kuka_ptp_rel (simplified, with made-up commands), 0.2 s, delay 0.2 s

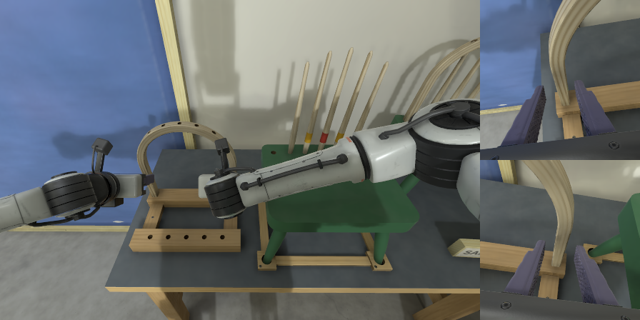R joints 90 5 -115 94 36 -74 -72, 580 21 151, 76 0 -65, 0 -100 0, 44. L joints 60 61 -80 114 -156 57 71, 581 278 149, 75 0 -66, 0 -100 0, 44. Torso joints 328. Base. Head 0 42. Camera 153 0 604, 74 0 -67, 0 -100 0

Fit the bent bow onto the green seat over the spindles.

R: PTP_REL {A1 -1.59, A2 -0.84, A3 -0.45, A4 -4.98, A5 -0.42, A6 3.25, A7 -1.66}
L: PTP_REL {A1 -0.36, A2 -2.84, A3 0.00, A4 -5.08, A5 -0.13, A6 -2.17, A7 -1.06}
